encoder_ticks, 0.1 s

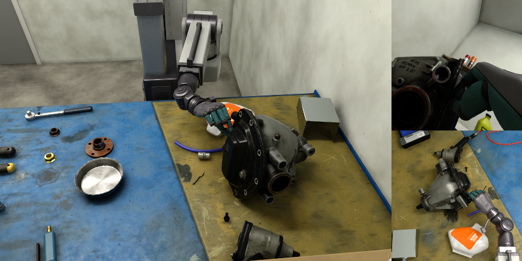R joints 103 85 8 109 -45 -108, 67 -664 1059, 44 -77 -46, 24 -40 89, 0, tips 15 36 121, 16 58 121, 7 32 73, -8 29 66, -17 31 57. Torso joints 598. Camera -97 -1334 1703, 6 73 -69, 100 -8 0
3219,3013,8,3283,1532,824,0,15,36,121,16,58,121,7,32,73,-8,29,66,-17,31,57,598

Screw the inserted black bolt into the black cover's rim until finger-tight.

3213,3043,4,3168,1573,952,0,18,57,111,18,46,117,7,32,72,-8,29,64,-16,31,57,598
